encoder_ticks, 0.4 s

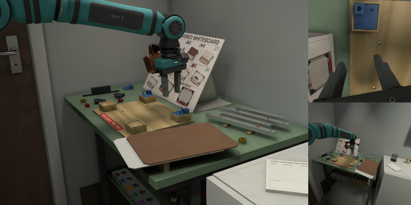R joints 10 13 91 0 75 -109, 775 -123 888, 0 0 -100, -99 -16 0, 48. Base. Camera 58 -1116 1258, 52 80 -32, 83 -56 -5
2160,2198,3086,2049,2907,805,48,0,0,2048

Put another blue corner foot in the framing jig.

2048,2205,3080,2049,2902,693,48,0,0,2048
